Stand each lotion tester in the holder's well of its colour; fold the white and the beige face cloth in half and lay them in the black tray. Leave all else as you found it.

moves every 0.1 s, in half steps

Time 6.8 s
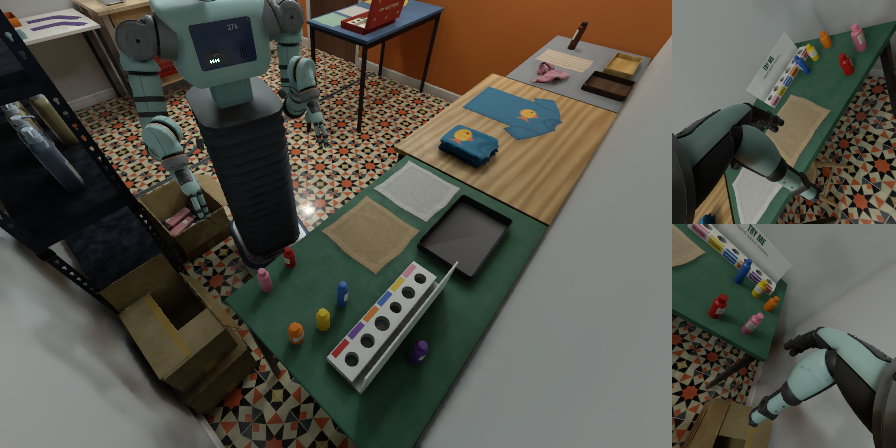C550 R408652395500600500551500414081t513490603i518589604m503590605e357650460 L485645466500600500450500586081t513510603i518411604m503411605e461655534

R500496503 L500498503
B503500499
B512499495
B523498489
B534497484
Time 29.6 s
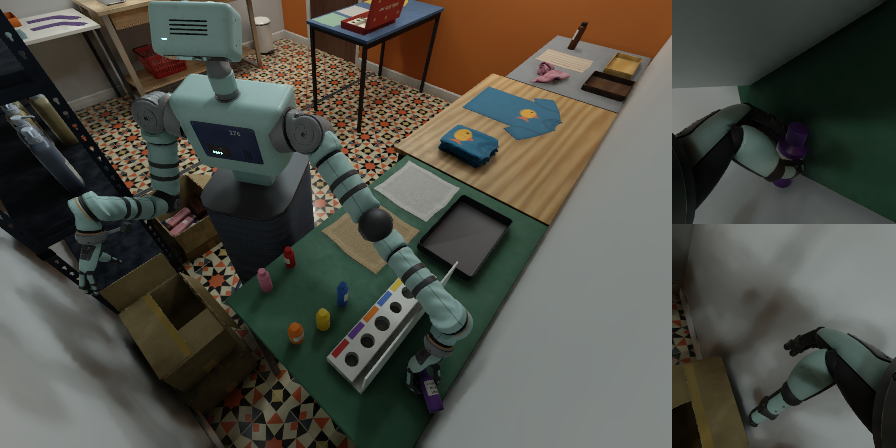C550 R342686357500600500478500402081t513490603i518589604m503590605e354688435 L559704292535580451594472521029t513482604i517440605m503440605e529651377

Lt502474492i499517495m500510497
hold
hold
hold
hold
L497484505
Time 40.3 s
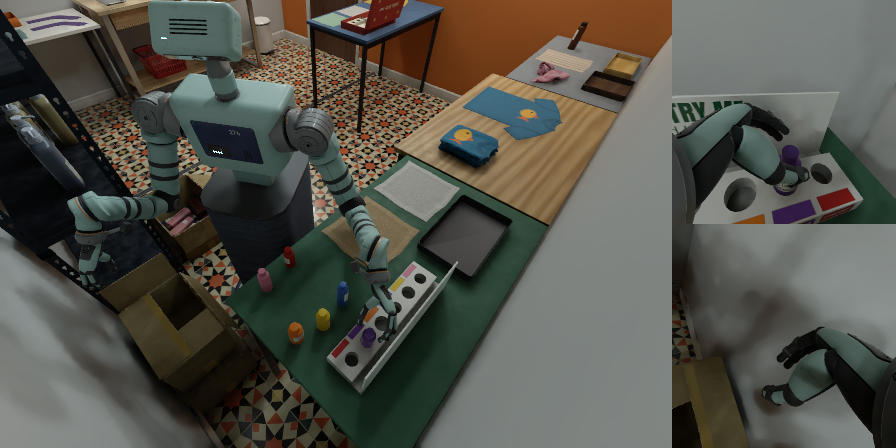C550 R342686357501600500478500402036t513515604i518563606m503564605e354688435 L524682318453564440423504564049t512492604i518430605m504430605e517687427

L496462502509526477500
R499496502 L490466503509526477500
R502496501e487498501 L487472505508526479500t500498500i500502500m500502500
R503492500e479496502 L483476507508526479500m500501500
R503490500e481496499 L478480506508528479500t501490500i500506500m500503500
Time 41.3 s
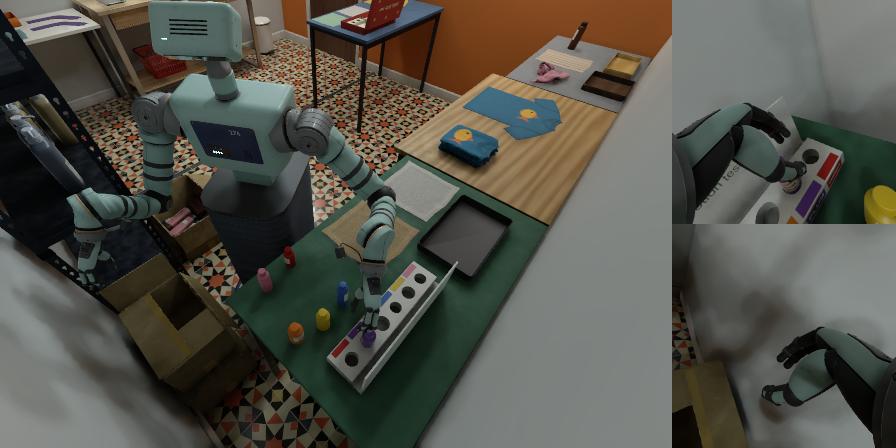C550 R345681355500600500478500402036t513515604i518563606m503564605e349686432 L515673322466590475469514594038t513486604i518435605m504434605e539671420

R516474492e491488479 L473490510508526479500
R515474493 L472492512508526479500
R516472494 L472492512508526479500
R516474494 L472492512508526479500
R515476493e499490477 L470492511508528479500
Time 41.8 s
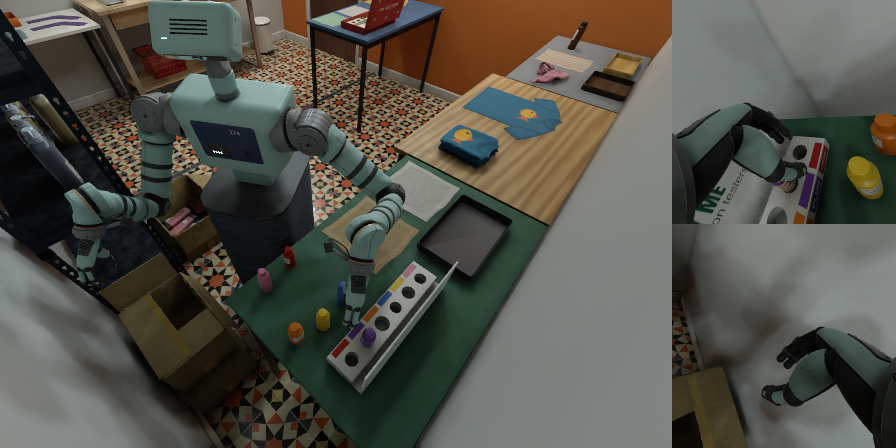C550 R350674352501600500478500402036t513515604i518563606m503564605e350684426 L508672325481598489496511599039t513486604i518435605m504435605e545663415

R511480495e487490483 L467494511510526480500
R507484497e488490486 L465492512510526480500
R507486497500500500500e497492488 L466492513507524480500
R506488499 L471494513506520482500
R504490501 L477494511505514489500
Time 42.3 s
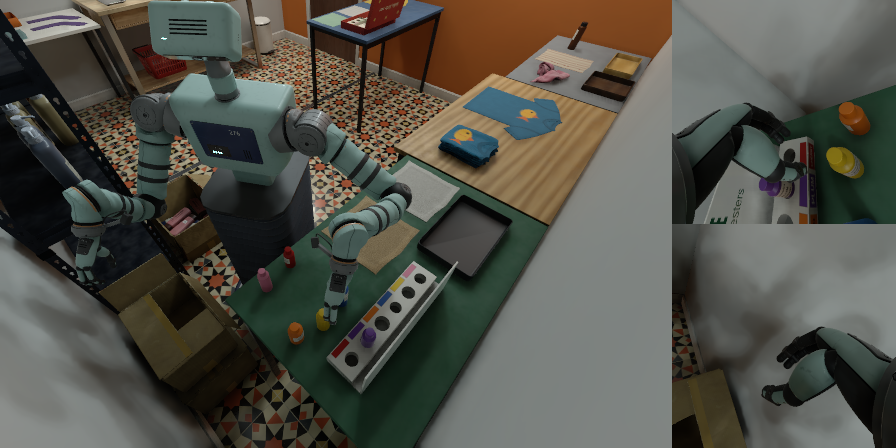C550 R352671351500600500478500402036t513515604i518563606m503564605e349681422 L500672328498600499519502598039t513486604i518435605m504435605e547655407

L485494507505508493500
L492496504502504497500
R499496502
hold
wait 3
R498496503
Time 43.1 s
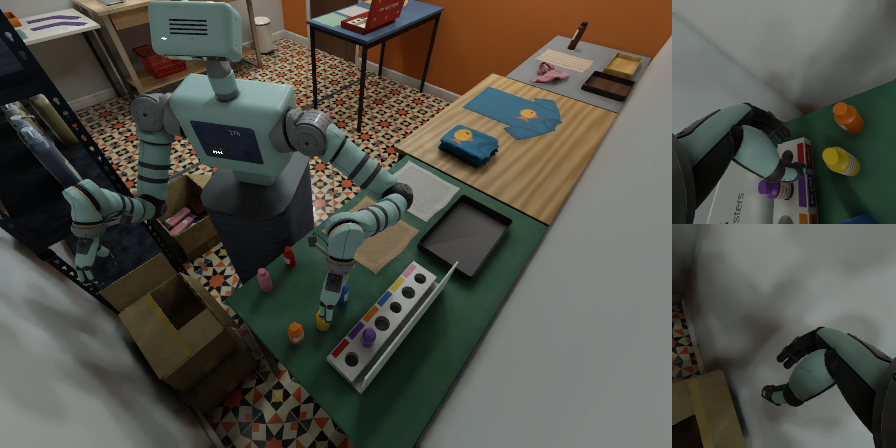C550 R352670351500600500478500402036t513515604i518563606m503564605e349681421 L499672328500600500522500598039t513486604i518435605m504435605e547654405

R497496505
hold
R499496504
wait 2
B500501501
B498503507
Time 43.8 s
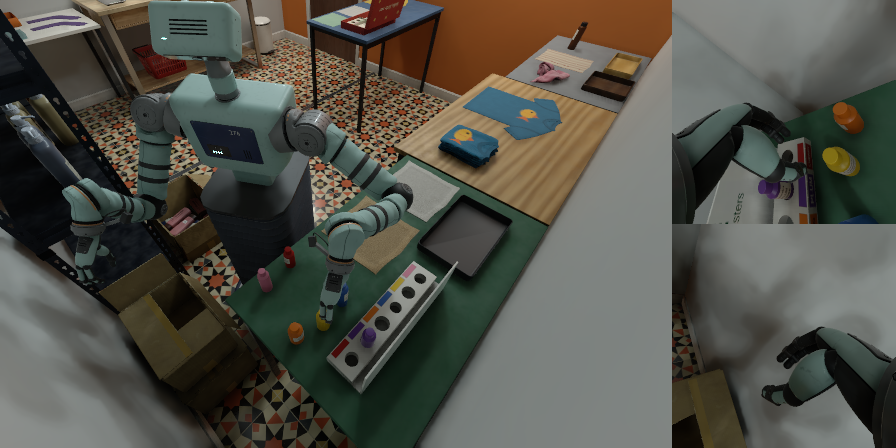C550 R352670351500600500478500402036t513515604i518563606m503564605e349681421 L499672328500600500522500598039t513486604i518435605m504435605e547654405

B496506515
B493510525
B491514534
B488517542
B486520550
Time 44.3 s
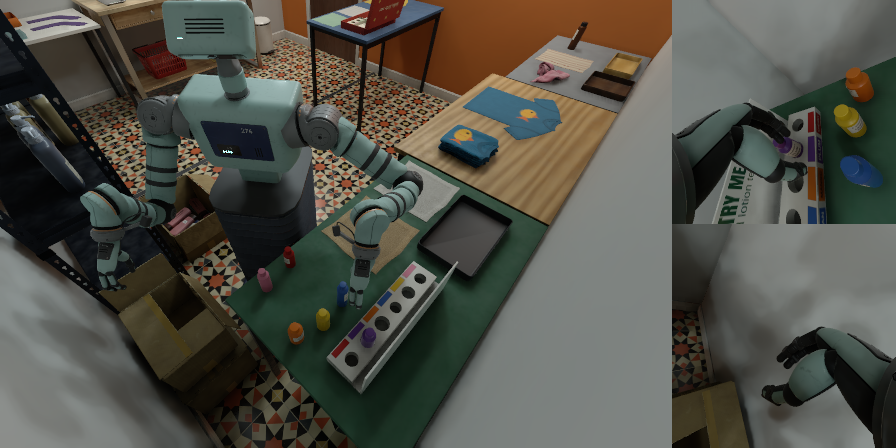C550 R371670346500600500489500401036t513515604i518563606m503564605e361681416 L519672339500600500511500599039t513486604i518435605m504435605e559654421

B484523557
B482525563
B481527568
B479528572
B478529576
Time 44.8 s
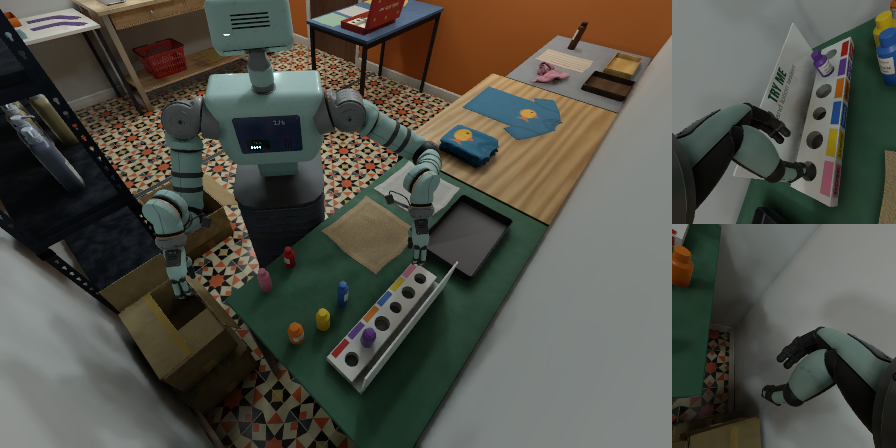C550 R415670343500600500514500401036t513515604i518563606m503564605e388681408 L561672372500600500486500599039t513486604i518435605m504435605e579654461

R498496503 B477531579
B477532580
B477531580
B477530579
B478530577
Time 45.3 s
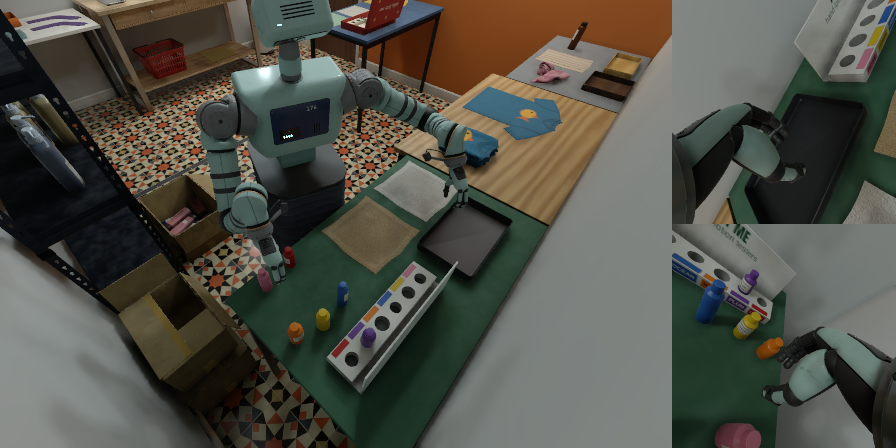C550 R470670354500600500543500410036t513515604i518563606m503564605e424681407 L599672426500600500457500590039t513486604i518435605m504435605e589654516

B479529573
B480527569
B482525564
B484524559
B485521552
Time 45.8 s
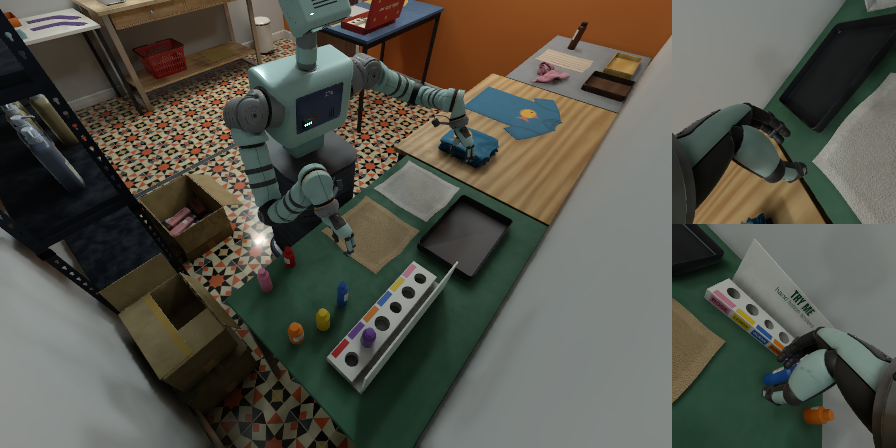C550 R510670376500600500565500424036t513515604i518563606m503564605e452681415 L617672479500600500435500576039t513486604i518435605m504435605e585654563

B487518544
B490514536
B493511528
B495507519
B498504509
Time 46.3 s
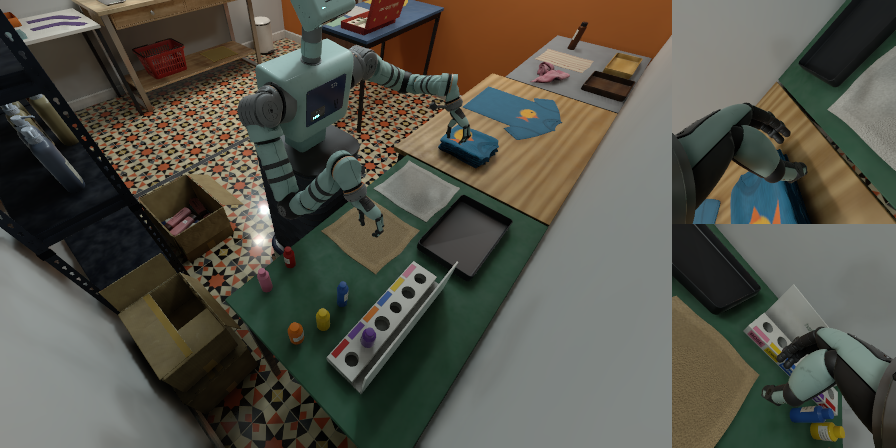C550 R528670390500600500574500433036t513515604i518563606m503564605e466681422 L621672506500600500426500567039t513486604i518435605m504435605e578654586

hold
hold
hold
L496496502
hold
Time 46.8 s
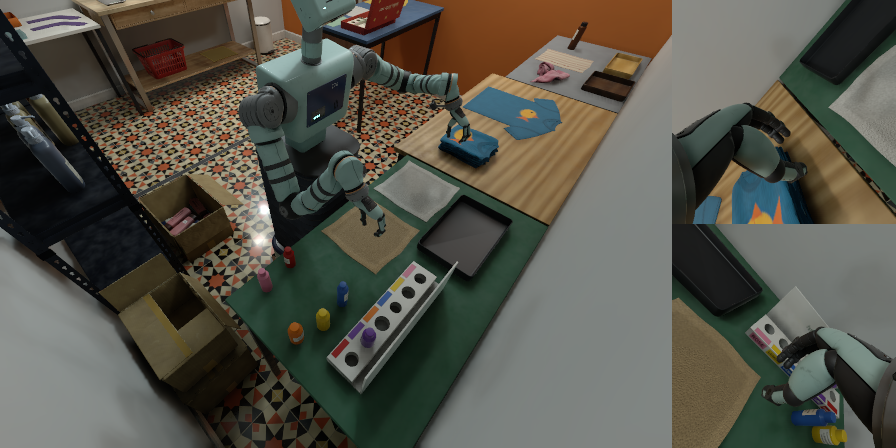C550 R529670390500600500574500433036t513515604i518563606m503564605e466681422 L621672506500600500426500567039t513486604i518435605m504435605e578654586

hold
hold
hold
R497504500e509508509 L498504499e511468515
R497518500e527528527 L497518500e525426537
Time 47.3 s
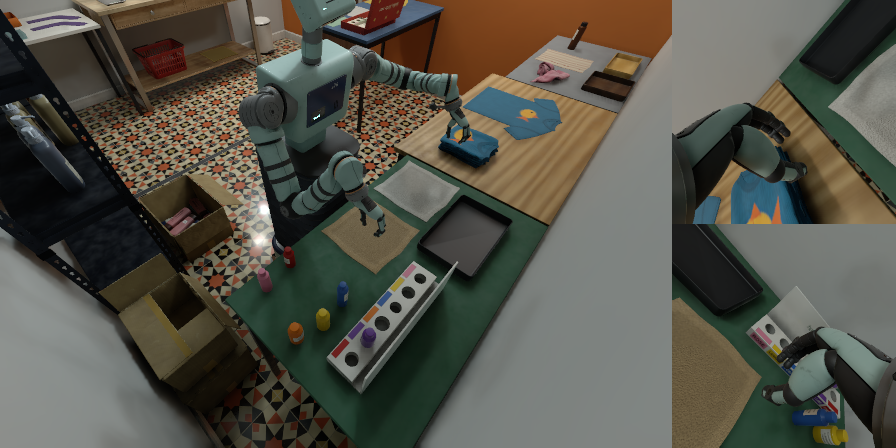C550 R529671390500600500574500433036t513515604i518563606m503564605e467682423 L621673506500600500426500567039t513486604i518435605m504435605e579651588

R498530499e551544549 L497528500e530408537
R500528500e573542570 L497526500e525408523
R498512499e584516585 L499512502e517408510
R496498502e564494568 L496498502e509430501
Re527490531 Le503470500
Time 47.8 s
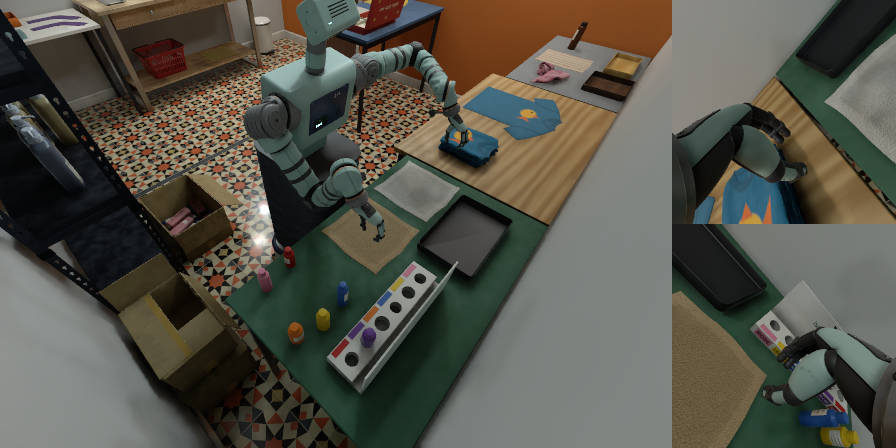C550 R529676390500600501574500433036t513515604i518563606m503564605e484689441 L621678506500600500426500567039t513486604i518435605m504435605e584627594

hold
hold
hold
R490500497500498500500
R475500497500496500500e484508491
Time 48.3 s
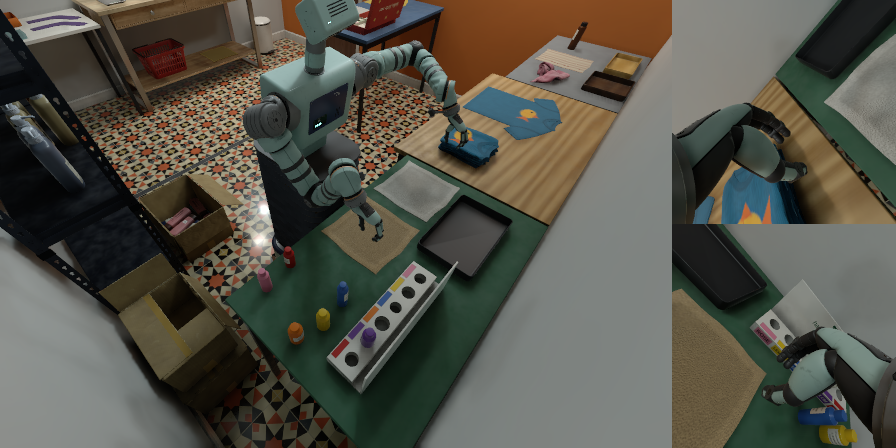C550 R527677390500600500575500434036t513515604i518563606m503564605e484689442 L621678506500600500426500567039t513486604i518435605m504435605e584627594

R455502495500490500500e470512483 L497496500
R434504492500484500500e461516479
R417504489500476500500e451516475
R404506486500472500500e407520448
R402506486500468500500e353516424
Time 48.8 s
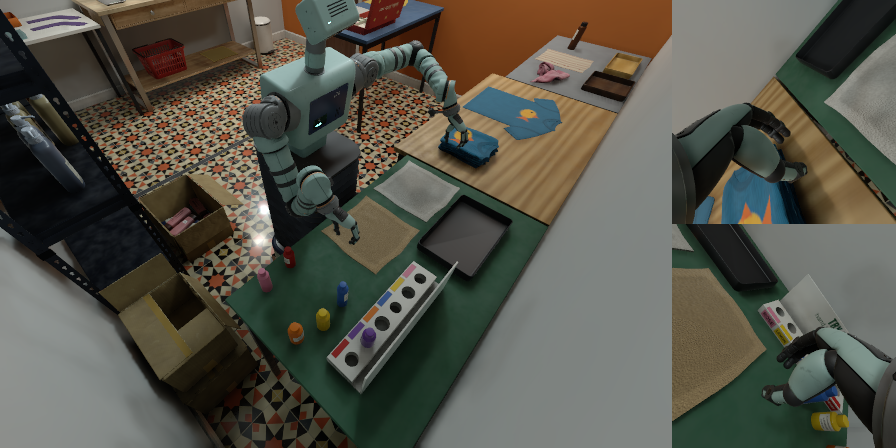C550 R507678387500600499587499450036t513515604i518563606m503564605e469693434 L621678506500600500426500567039t513486604i518435605m504435605e584627594

R401508488502464501500e335502431
R401508488502464501500e346488454
R402508489503466500500e361480474
R403508487503466500500e368472489
R403506487502468501500e381466498
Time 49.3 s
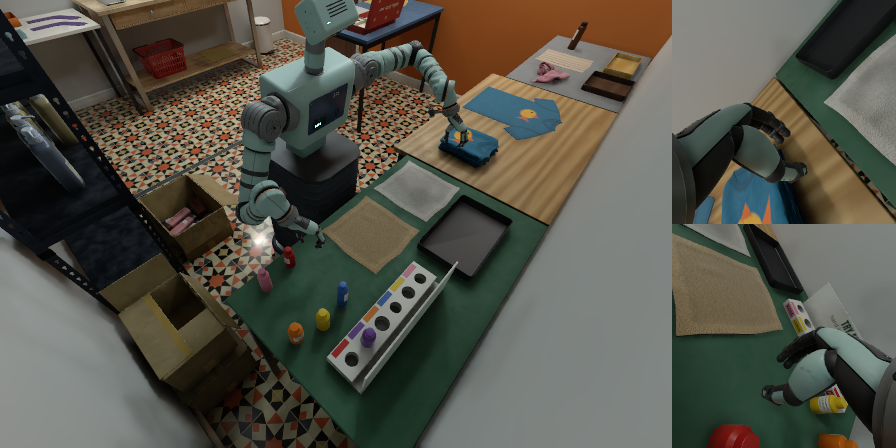C550 R480681384500600500598500482036t513515604i518563606m503564605e428690423 L621678506500600500426500567039t513486604i518435605m504435605e584627594

R412506489500474500500e413472509
R428506490500482500500e446482513
R450502494502488501500e470490508
R471500496e482494504
R487500498499498502500
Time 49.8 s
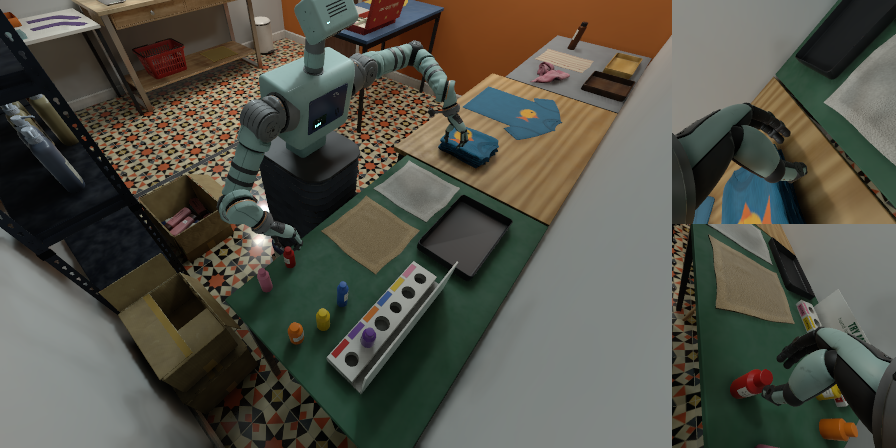C550 R466682382500600500600500495036t513515604i518563606m503564605e413685426 L621678506500600500426500567039t513486604i518435605m504435605e584627594

hold
hold
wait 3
R500498503
hold
hold
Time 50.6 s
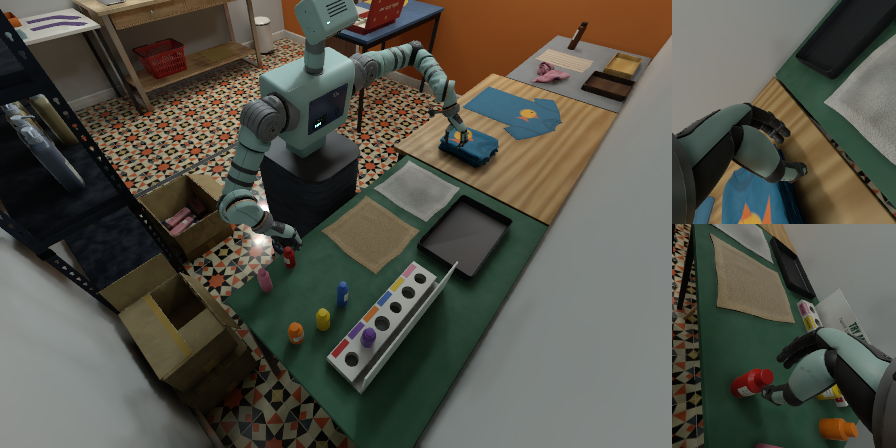C550 R466682382500600500600500495036t513515604i518563606m503564605e413685426 L621678506500600500426500567039t513486604i518435605m504435605e584627594

hold
R499504502
R498512503t500503500i500496500m500497500
R498522503t500505500i500494500m500495500
R498528503i500494500m500495500
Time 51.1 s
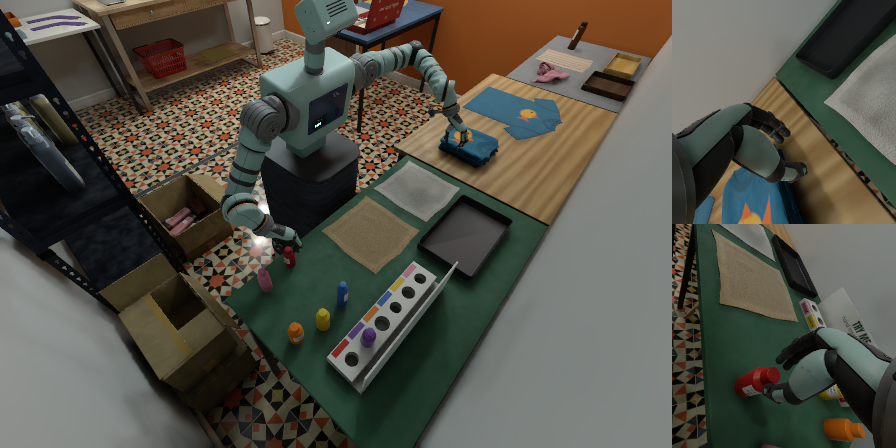C550 R466686382500600500600500495029t513518604i518559606m504560605e415687428 L621678506500600500426500567039t513486604i518435605m504435605e584627594

R498524503t500504500i500494500m500495500
R499514502t500504500i500494500m500495500
R499506502t500504500i500494500m500495500
Rt500504500i500493500m500495500
Rt500504500i500497500m500495500
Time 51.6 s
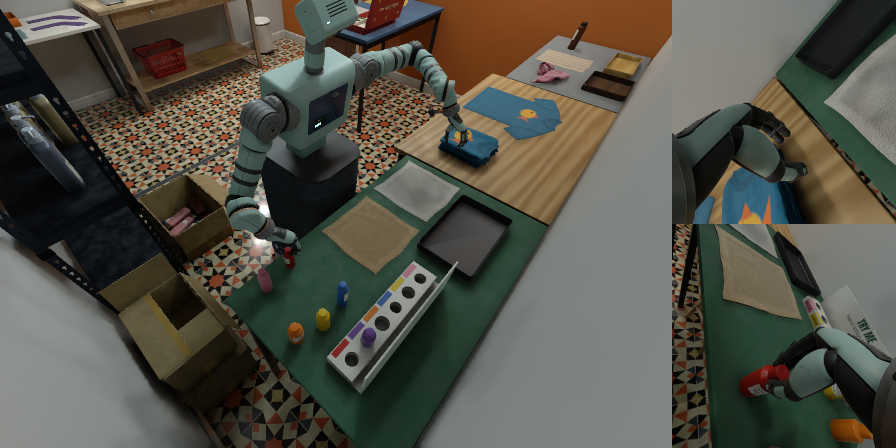C550 R466690383500600500600500495017t513522605i518551606m504553605e417690432 L621678506500600500426500567039t513486604i518435605m504435605e584627594

Rt500499500i500499499m500495500
Rm500495500
Rt500508498i500492498m500499499
Rt501515496i499489497m500499498
R497496500t501517496i499489497m500498498
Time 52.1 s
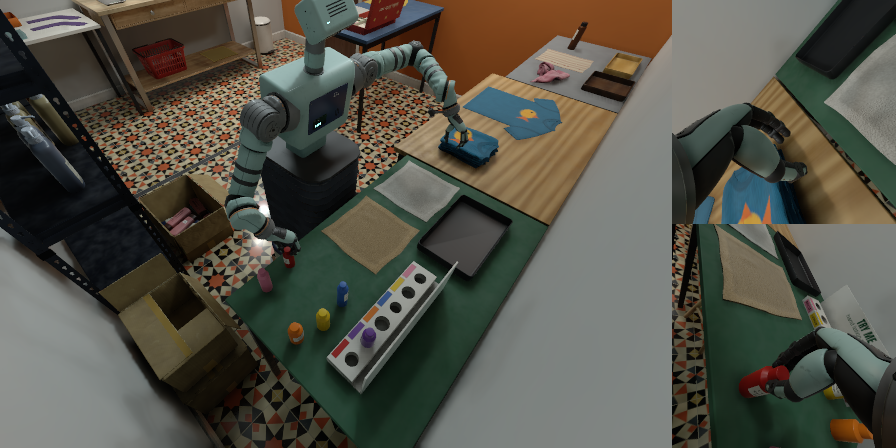C550 R466690383500600500600500495014t512523604i518549606m503551605e417690432 L621678506500600500426500567039t513486604i518435605m504435605e584627594

R499488502t502514497i499491497e484490491
R499476502500502500500i500490497e473480483
R498454499501504498500e468470469
R502434494501508498500t502513496i499489496m500496499e468460455
R517430473500512500500t502515495i499488495m500496498e488456435
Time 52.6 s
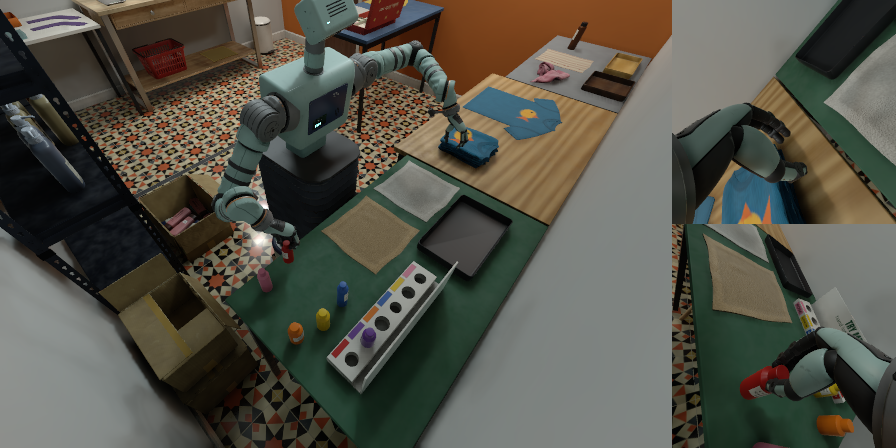C550 R467678381500600500600500490014t512524605i518549606m503551605e410683425 L621678506500600500426500567039t513486604i518435605m504435605e584627594

R532436449500514500500t502517495i499487495m500495498e512458422
R543452430498514499500e535466424
R547466421498516499500e552474431
R549472417498518499500t503517494e561478438
R549474417498520499500e570480444
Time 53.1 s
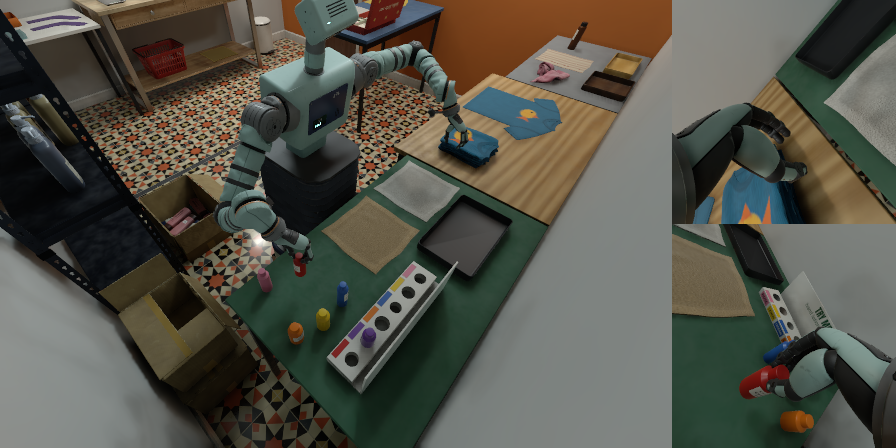C550 R480668360500600501597501475013t512524604i519549606m503550605e420673405 L621678506500600500426500567039t513486604i518435605m504435605e584627594

R549474417498520499500e573478449
R551474418498520499500e577476454
R551474418497520500500e581474459
R551476418497520500500t504517495i497487494e583470463
R552476417496520499500e581464467
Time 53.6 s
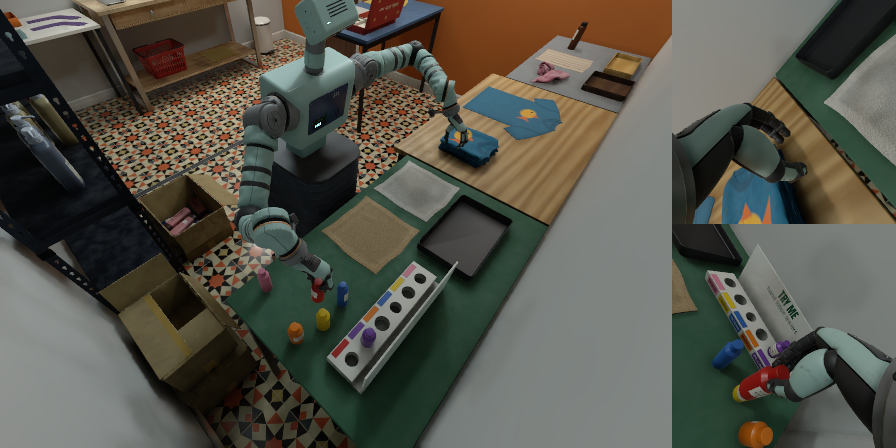C550 R494662337500600501591501457013t512524604i518549606m503550605e440665392 L621678506500600500426500567039t513486604i518435605m504435605e584627594

R552476417496520499500e579458468
R551476418498520499500e577448472
R551478418498520499500
R551488418496518499500
R550508423496516499500
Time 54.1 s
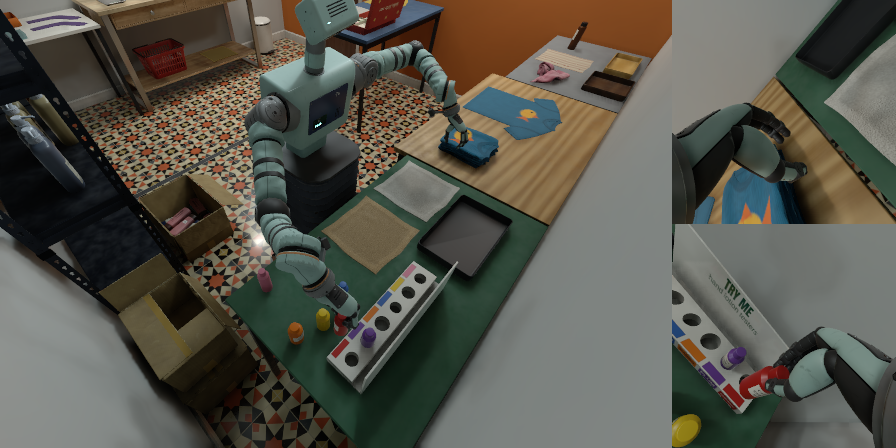C550 R508658314500600502581501442013t513524604i516550605m503550605e459649384 L621678506500600500426500567039t513486604i518435605m504435605e584627594

R539540439497516500500
R526570460496516502500
R514578480496512499500
R503572495497508500500
R500552500497506500500t501517495m501497499
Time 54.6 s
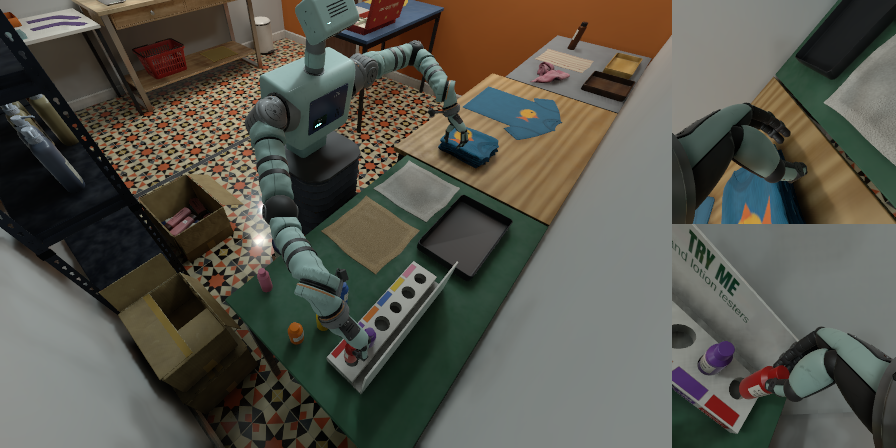C550 R513675306499600501574501433013t513524604i516550605m503550605e465646384 L621678506500600500426500567039t513486604i518435605m504435605e584626594

R500530503
R499512504
R499502504500500500500
hold
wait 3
R498494503
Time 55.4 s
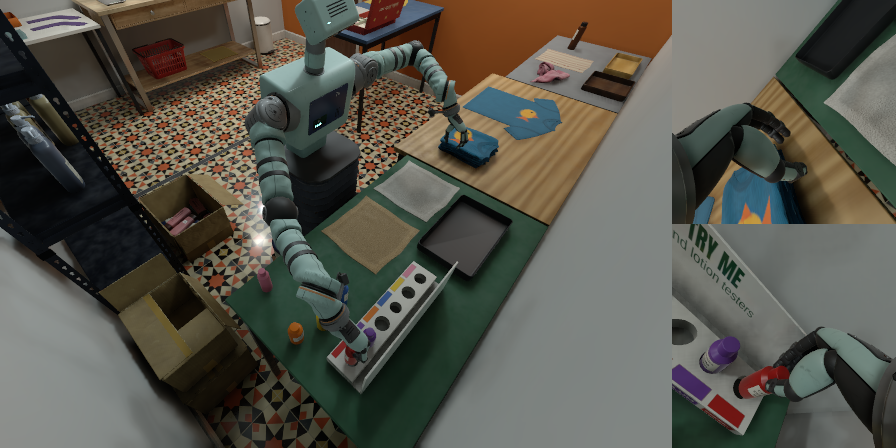C550 R513679306500600500573500432014t513523604i516549605m503550605e465648385 L621678506500600500426500567039t513486604i518435605m504435605e584626594

hold
hold
hold
R502502504498500499500
R504508505497500498500
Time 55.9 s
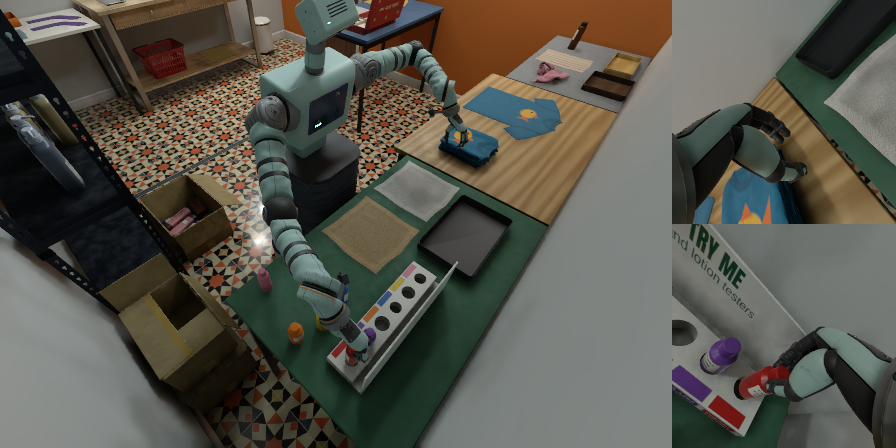C550 R514679306500600499573499432014t513523604i516549605m503550605e464649385 L621678506500600500426500567039t513486604i518435605m504435605e584626594

R499514504497500498500
R498518503
R499518502t500517495
R499518502
R498518503
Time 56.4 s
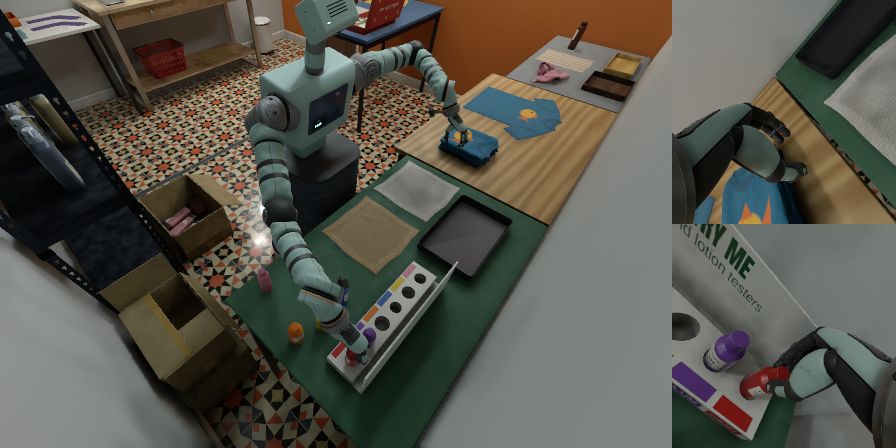C550 R514685306501600498573498432014t511523604i516549605m503550605e464652386 L621678506500600500426500567039t513486604i518435605m504435605e584626594

R498518503
R499514502
R499508502
hold
R498498503
Rt503518495
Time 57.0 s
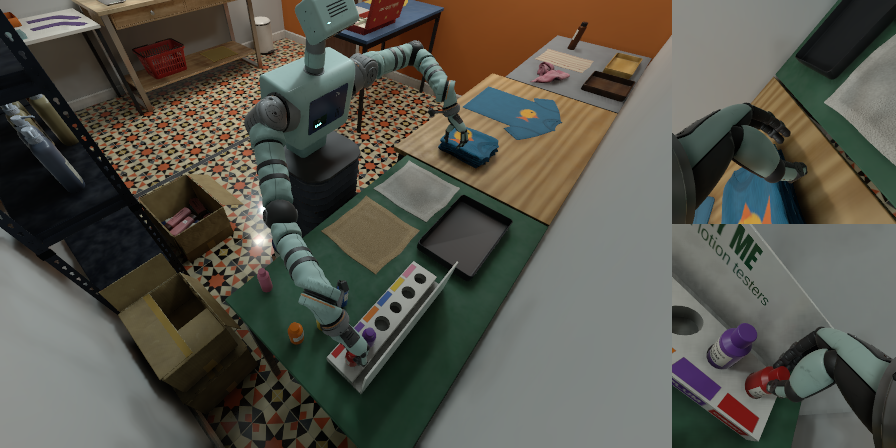C550 R514688306501600498573498432014t511523604i516549605m503550605e464653387 L621678506500600500426500567039t513486604i518435605m504435605e584626594

hold
Rt502513497i500490497m500497499
Rt501504499i500497499m500499500
Rt500499500i500501500m500501500
Rt500499500m500501500
Rt500498500i500502500m500502500
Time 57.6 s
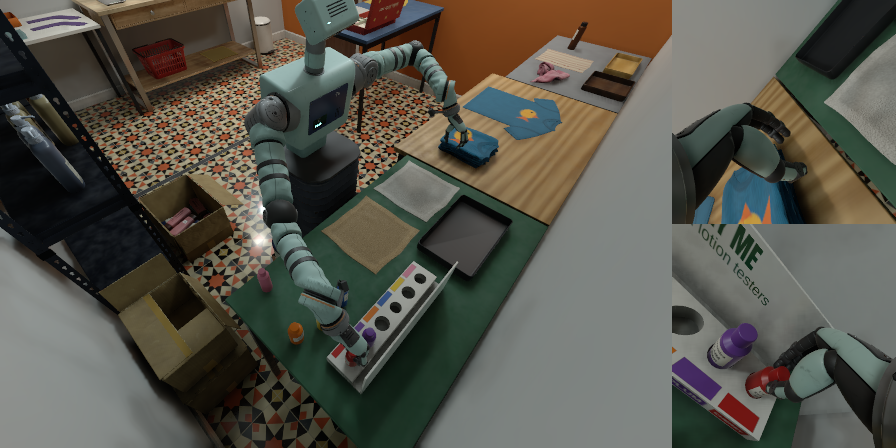C550 R514688306501600498573498432017t511522605i516551606m503552605e464653387 L621678506500600500426500567039t513486604i518435605m504435605e584627594

Rt500498500i500502500m500502500
Rt500495500i500507500m500507500
Rt501496500i500508500
Rt502499500i501506500
hold
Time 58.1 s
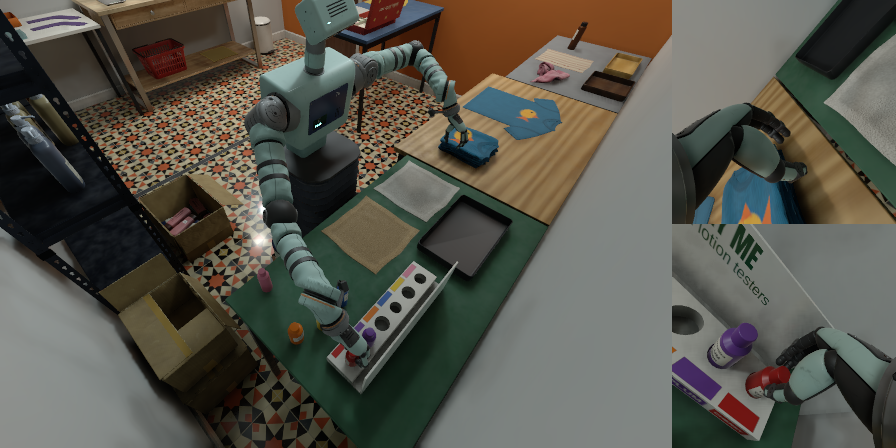C550 R514688306501600498573498432029t512517605i517559606m503559605e464653387 L621678506500600500426500567039t513486604i518435605m504435605e584627594

R497494500t501500500i501502500m500502500
R497486500t500497500i500504500m500505500
R498472503t500497500i500504500
R495448507
R489432512
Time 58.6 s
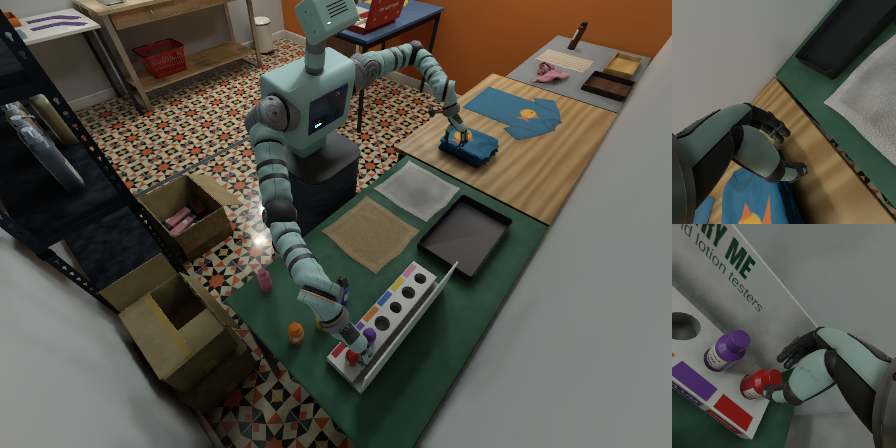C550 R514682306501600498573498432035t512516605i517563606m503564606e463652386 L621678506500600500426500567039t513486604i518435605m504435605e584626594

R461446534
R432470557
R418490569503500500500
R414500571
R414504571
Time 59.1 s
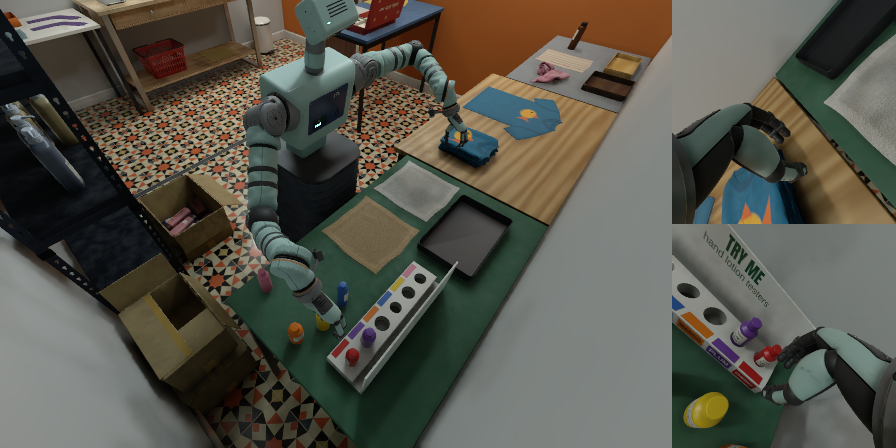C550 R497675321501600498573498432036t512515605i517564606m503564606e446666392 L621678506500600500426500567039t513486604i518435605m504435605e584626594

R416506573503500502500e428546542
R418506574e430538543
R417504571e426530545
R415504570e423524548
R416504573e424520554
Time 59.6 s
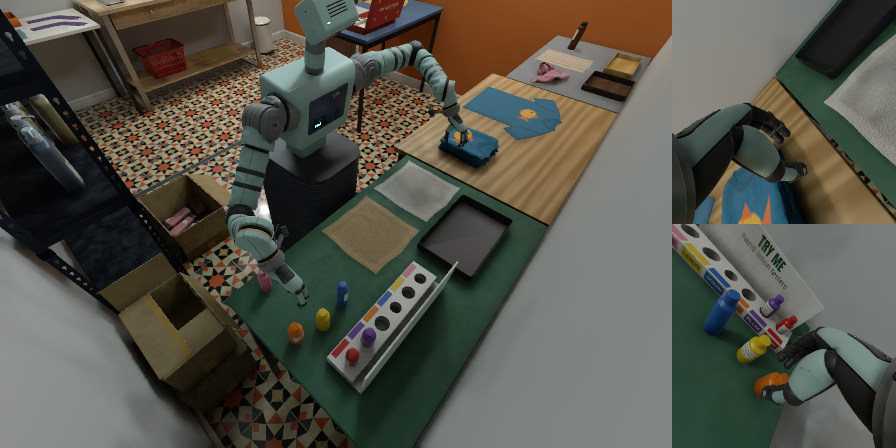C550 R474677340501600498573498432036t512515605i517564606m503564606e425676405 L621678506500600500426500567039t513486604i518435605m504435605e584627594

R416504573e426516558
R418504569504500501500e430510560
R426506562e438506559
R436504555e450504555
R454502541e466502540
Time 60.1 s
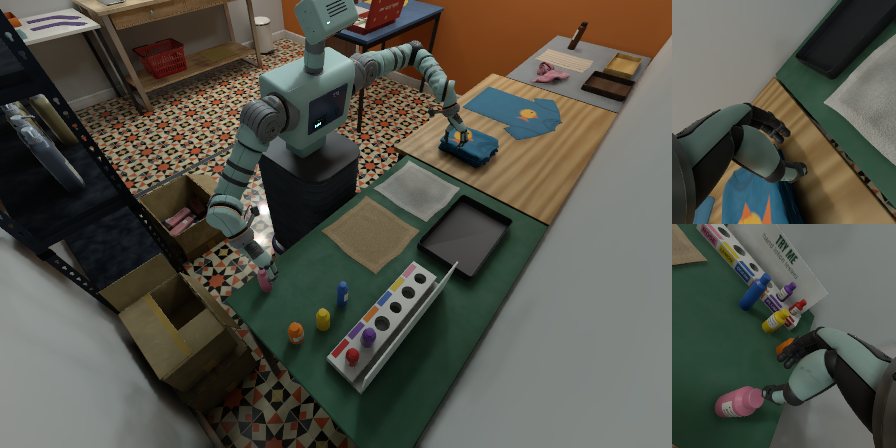C550 R454678358500600499573499432036t512515605i517564606m503564606e408680421 L621678506500600500426500567039t513486604i518435605m504435605e584627594

R473500525
R487500511
hold
hold
hold
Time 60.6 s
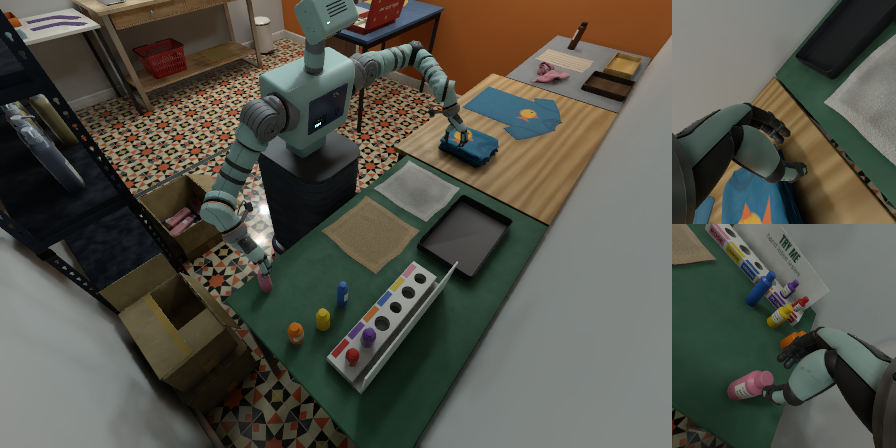C550 R450678361500600500573500432036t512515605i517564606m503564606e405680425 L621678506500600500426500567039t513486604i518435605m504435605e584627594

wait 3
R497500500
hold
R499498502
hold
hold
R499504502
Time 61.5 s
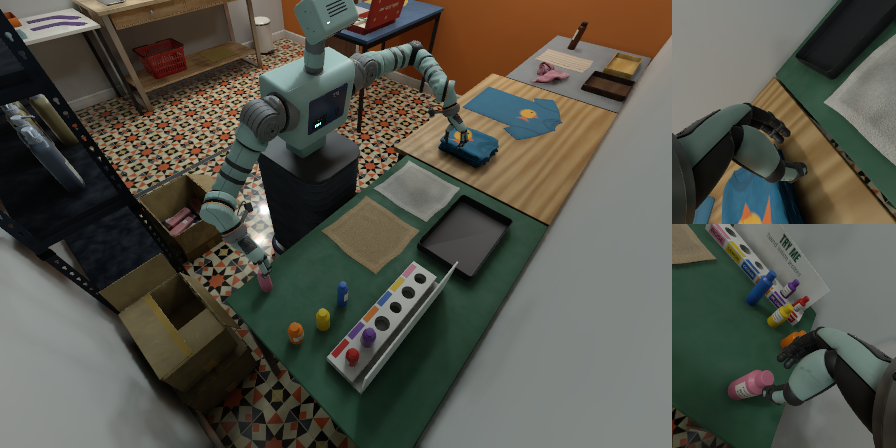C550 R450679361500600500573500432036t512515605i517564606m503564606e405680425 L621678506500600500426500567039t513486604i518435605m504435605e584627594

R499510502t500504500i500496500m500497500
R499520502t500506500i500494500m500494500
R500528503t500506500i500494500
R500524503t500505500i500494500m500494500
R499514502t500505500i500494500m500494500e516514509
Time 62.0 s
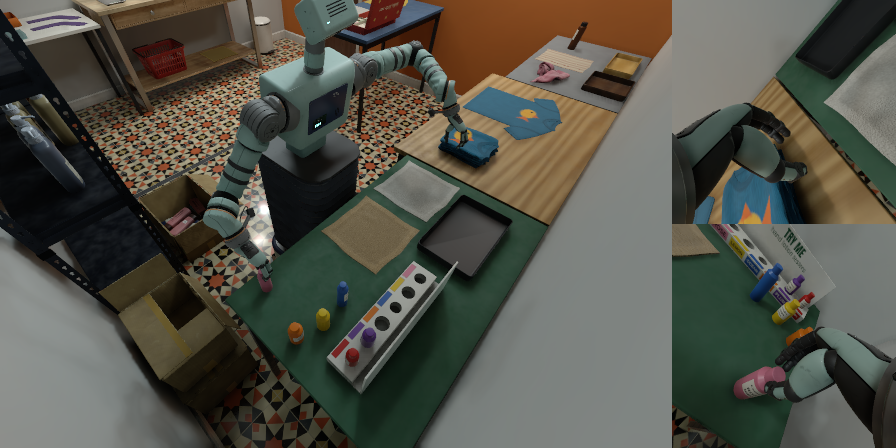C550 R450684361500600500573500432025t512521605i517558606m503558606e408684428 L621678506500600500426500567039t513486604i518435605m504435605e584627594

R499506502t500505500i500494500m500494500
Rt500505500i500493500m500494500
Rt500500499i500499500m500494500
Rt501505499i500496499m501498499
Rt501512497i500493497m501498498
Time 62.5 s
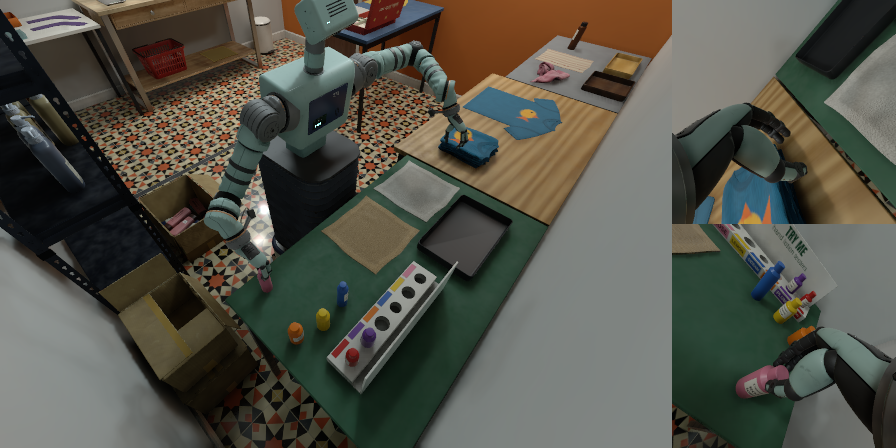C550 R450686361500600500573500432016t512523605i518552606m503551606e409685429 L621678506500600500426500567039t513486604i518435605m504435605e584627594

Rt501515496i500492497
Rt501513496m500497498
R497496500m500496498
R499486502i499491497m500495498
R503474502t502512496
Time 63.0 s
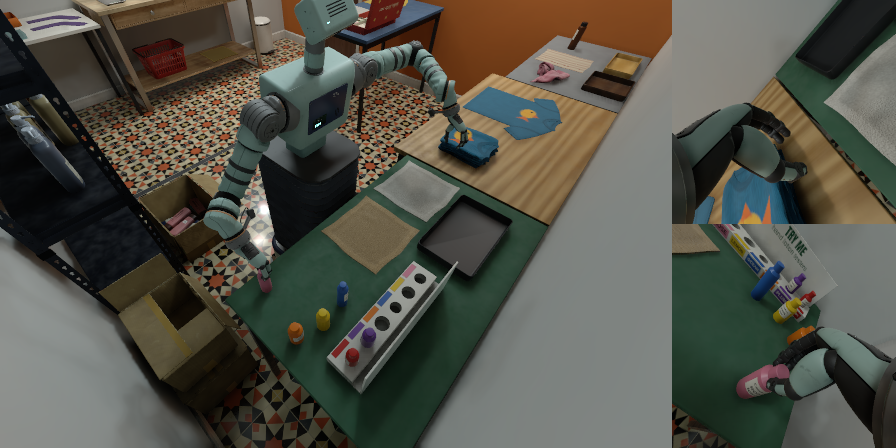C550 R450685361500600500573500432014t512525604i518552606m503552605e409684428 L621678506500600500426500567039t513486604i518435605m504435605e584627594

R523468509t502513496
R548468519e500488476
R574474531t501515495i499490496e514494473
R592484536t502516495i499489496m500494498e524498470
R599488537e530498465
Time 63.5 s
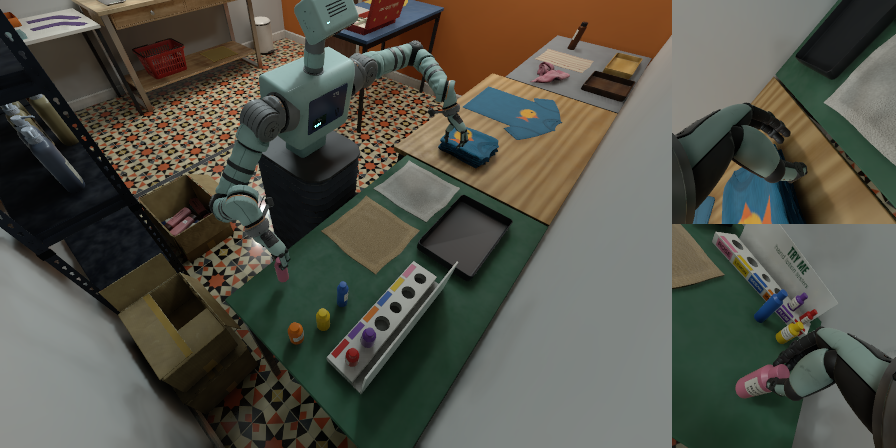C550 R466679367499600500573500432014t513525604i518552605m503552605e410681422 L621678506500600500426500567039t513486604i518435605m504435605e584627594

R599488537e538496461
R599488537m501495498e547494455
R602488533e557494452
R603488527e568492450
R604486520e578490453
